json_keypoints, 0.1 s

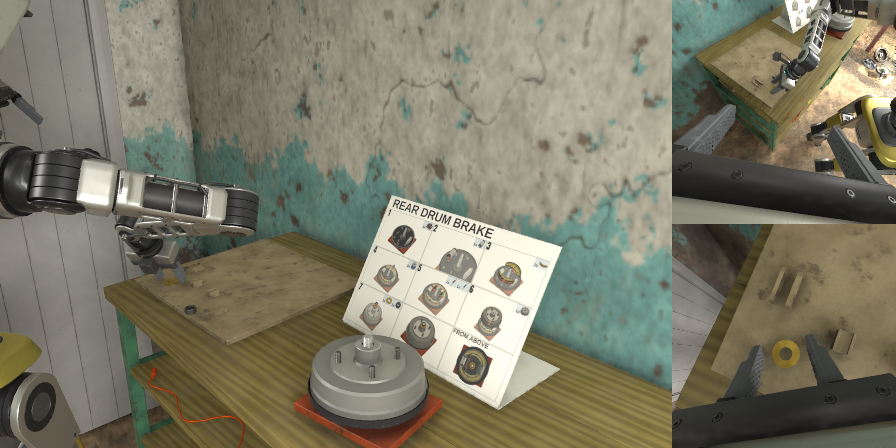R 422 -201 30, 55 -5 -83, -9 -100 0, 50. L 411 123 389, -7 -77 -64, -98 16 -9, 110. Base. Camera -825 -841 631, 93 17 -34, 18 -98 -2
{"right": {"points": [355.7, -194.4, 129.5, 425.4, -166.3, 29.7, 418.8, -235.7, 29.9]}, "left": {"points": [419.3, 215.1, 465.3, 347.3, 133.4, 383.0, 475.1, 112.7, 394.4]}, "base": [0.0, 0.0, 0.000]}

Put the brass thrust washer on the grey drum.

{"right": {"points": [355.8, -194.3, 126.4, 425.5, -166.1, 26.5, 418.9, -235.5, 26.7]}, "left": {"points": [419.2, 215.1, 465.4, 347.2, 133.4, 383.1, 475.0, 112.7, 394.5]}}
